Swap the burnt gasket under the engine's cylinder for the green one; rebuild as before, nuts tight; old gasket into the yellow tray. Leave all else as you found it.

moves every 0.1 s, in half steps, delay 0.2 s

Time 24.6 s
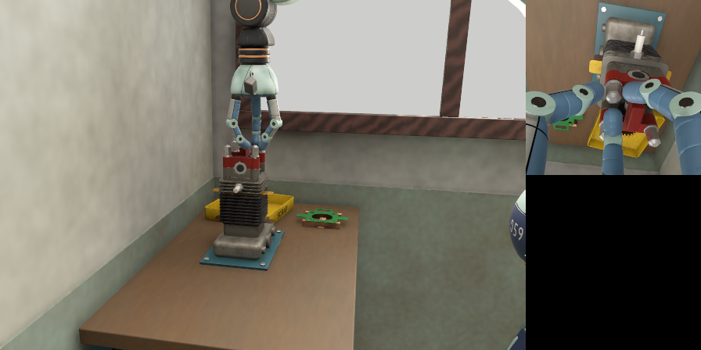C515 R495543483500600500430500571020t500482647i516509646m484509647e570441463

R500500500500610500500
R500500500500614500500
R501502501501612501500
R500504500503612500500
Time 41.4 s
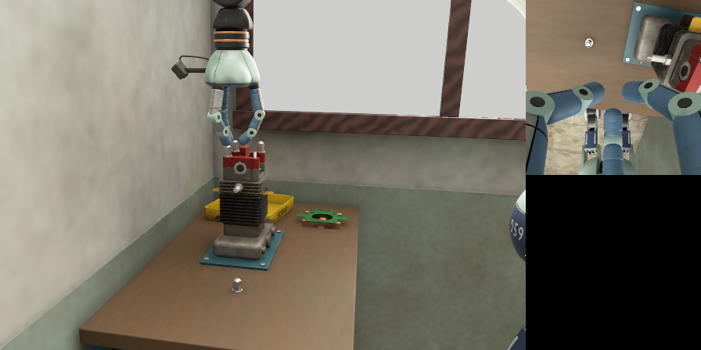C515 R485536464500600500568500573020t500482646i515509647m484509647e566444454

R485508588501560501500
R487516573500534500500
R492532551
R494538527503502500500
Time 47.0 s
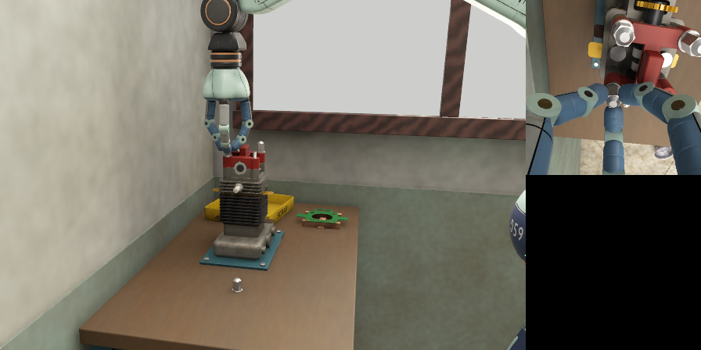C515 R481545486500600500584500446013t500485647i512508647m488507647e561454465

Ri502501500m498501500
Ri502501500
R500500500500508500500t500499500
R500498500500522500500m499500500
R500494500500548500500
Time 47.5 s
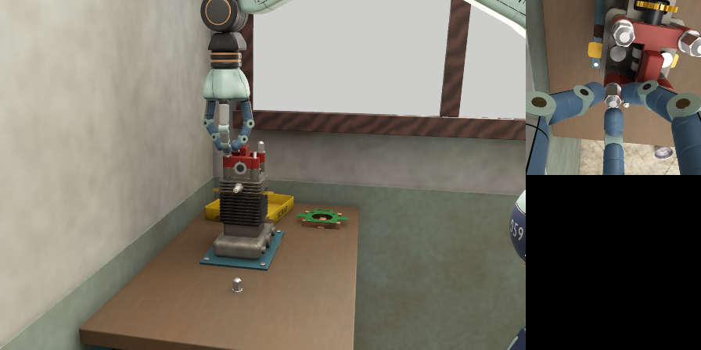C515 R481545486500600500584500445018t500483646i514508646m486509646e561454465

R500490500501582501500
R500490500501604501500
R500494500501610501500
R500498500500614500500
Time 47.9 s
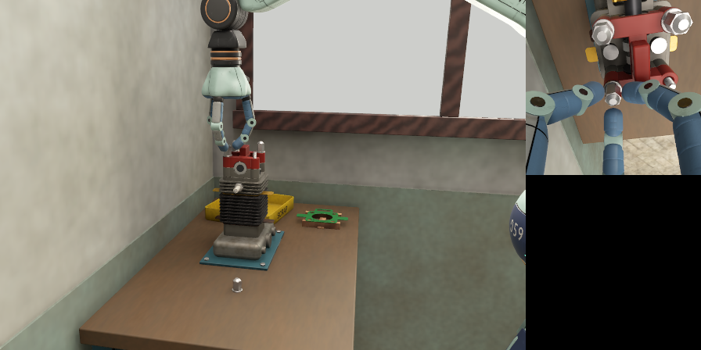C515 R481543486500600500550500413019t500482646i515509646m485509646e561453465

R500500500500612500500
R499500501501610499500
R500500500501612499500
R500500500501612501500
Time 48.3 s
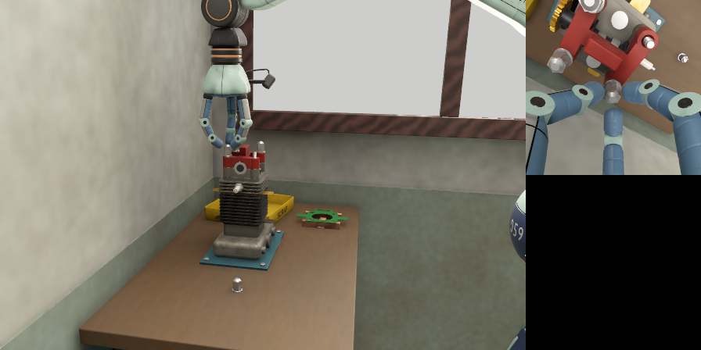C515 R481543486500600500467500405019t500482646i515509646m485509646e561454465

R500500500501610501500
R500500500500614500500
R500500500500612500500
R500500500501610501500
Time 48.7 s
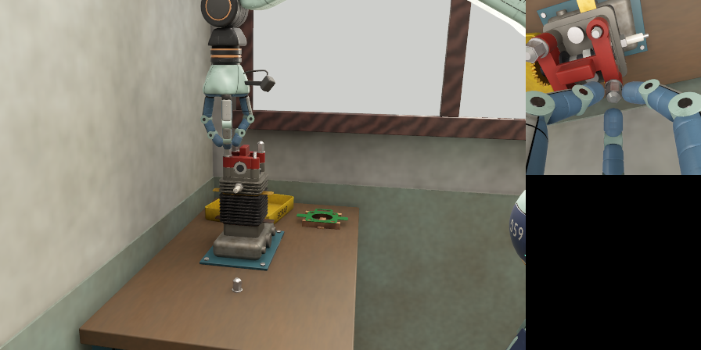C515 R481543486500600500407500463019t500482646i515509646m485509646e561454465

R500500500501610501500
R500500500500610500500
R500500500500612500500
R500500500501614501500
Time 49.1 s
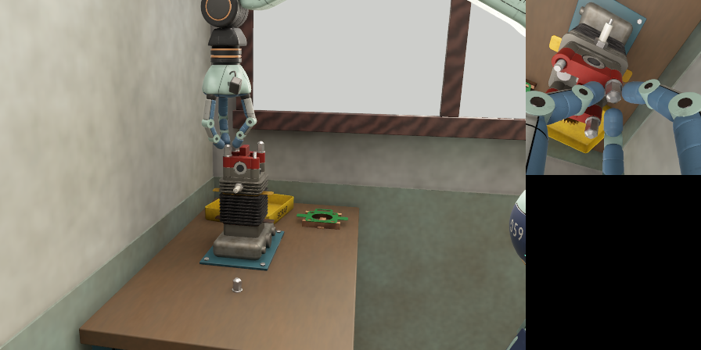C515 R481543486500600500410500544019t500482646i515509646m485509646e561454465

R500500500503612500500
R500500500500612500500
R500500500501610501500
R500502500501612501500
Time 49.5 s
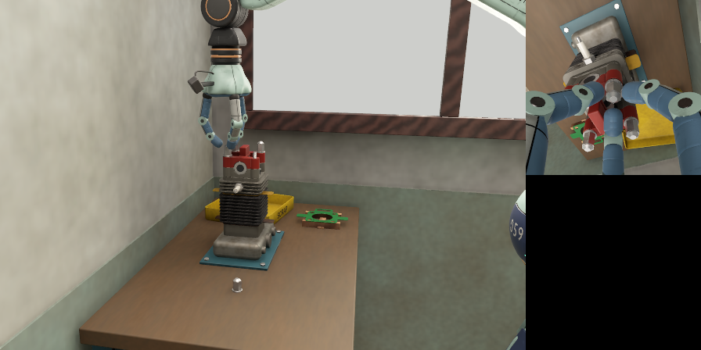C515 R481543486500600500475500597019t500482646i515509646m485509646e561454465

R500504500501612501500
R500508500500610500500
R500510500500612500500
R500508500501588501500
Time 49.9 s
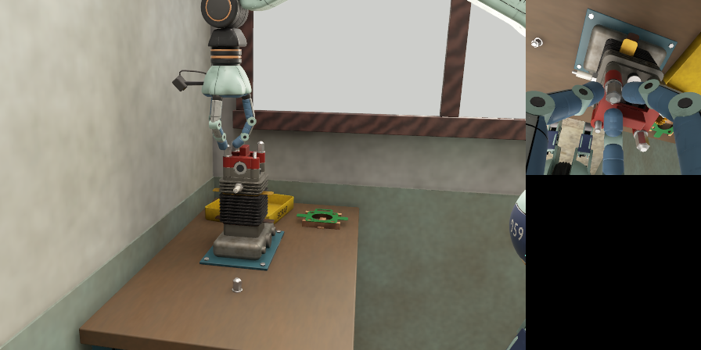C515 R481543486500600500556500583019t500482646i515509646m485509646e561454465

R500504500500542500500
R500502500500510500500
R500502500
hold
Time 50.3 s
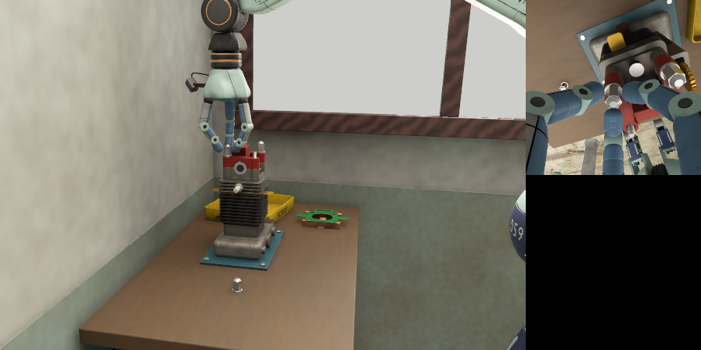C515 R481545486500600500589500545019t500482646i515509646m485509646e561454465

Rt500505500i496498500m503498500
hold
Rt500505500i496498500m504498500
Rt500505500i496497500m504498500
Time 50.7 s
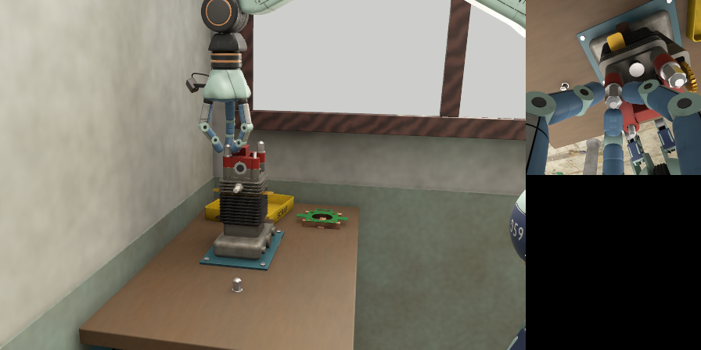C515 R481545486500600500589500545014t500485647i513508647m486508646e561454465

Rt500499500i500499500m504498500
Rt500501499i498499499m501500499
Rt500506496i492495495m506496496
R500500500t500512495i486492492m511493493
R500500500500492500500t500510495i488493493m510494494
R500498500500478500500t500509496m510494494
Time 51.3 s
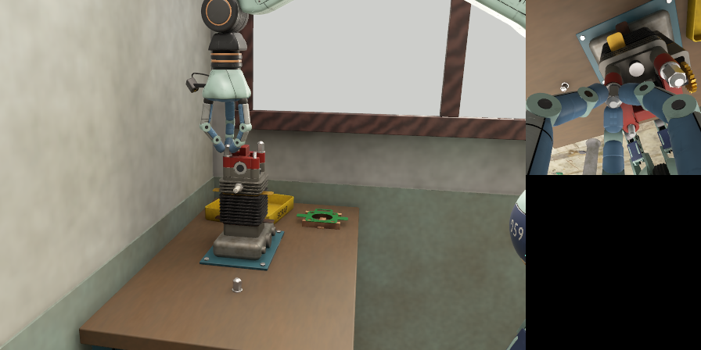C515 R481545486500600500589500545010t500487646i511507646m489506646e561454465

R500498500500452500500
R500498500499418499500
R500498500499398499500t500509495i488492493m511494493
R500498500500390500500t500511495i487491492m513493493
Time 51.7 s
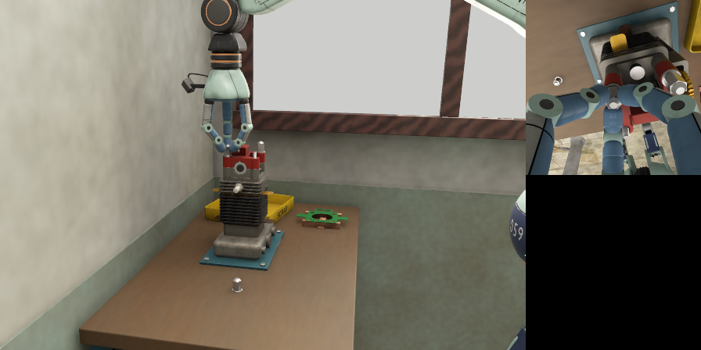C515 R481545486500600500573500568009t500488646i510507646m489506646e561454465

R500498500500388500500t500512494i485490491m515492491
R500498500499390499500
R500498500499388499500
R500498500497390500500
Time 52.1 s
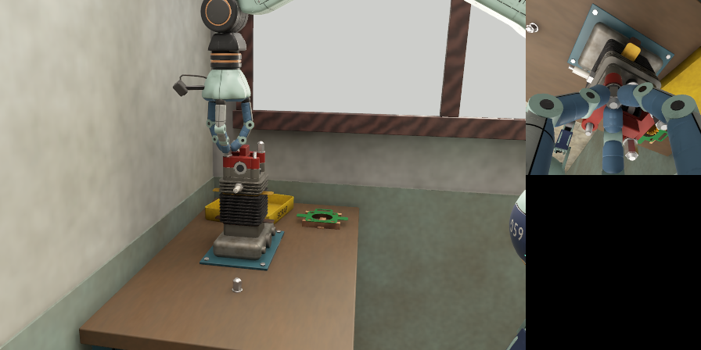C515 R481545486500600500498500600008t500488646i510507646m489506646e561454465

R500498500497386500500
R500498500500388500500
R500498500500390500500
R500498500499388499500
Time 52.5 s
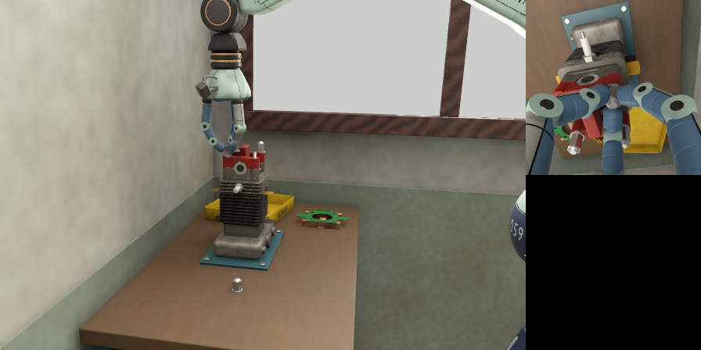C515 R481545486500600500424500565008t500488646i510506646m489506646e561454465

R500498500499388499500
R500500500500388500500
R500498500500388500500
R500498500499390499500
